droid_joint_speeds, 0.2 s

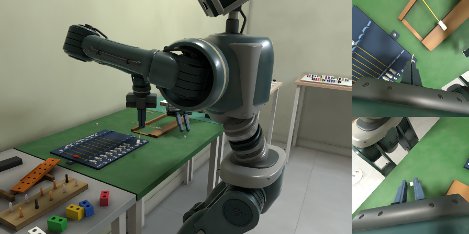R joints 61 62 -85 121 -66 73 -89, 243 -144 36, -53 49 -69, 67 74 0, 18. L joints 103 13 -111 109 97 -69 33, 355 -2 71, -1 0 -100, -87 -50 0, 1. Torso joints 349. Base. Camera -275 868 446, 46 -83 -30, -87 -49 4

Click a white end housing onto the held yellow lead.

[-0.11, -0.06, -0.06, -0.06, -0.12, -0.10, -0.06, 0.84, 0.00, 0.00, 0.00, 0.00, 0.00, 0.00, 0.00, 1.00, 0.000, 0.000, 0.000, 0.00]
